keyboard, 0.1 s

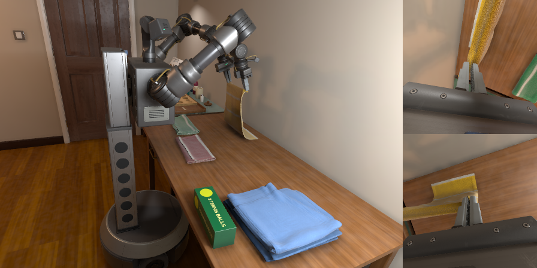R 262 279 1267, 35 92 15, 34 2 -94, 3. L 187 279 1463, 35 93 12, -86 37 -34, 6. Base. Camera 1353, 2 41 91, 100 -6 0

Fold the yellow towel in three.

R> a11 f10 s4 j1 x2 L> a12 f10 s4 k1 j1
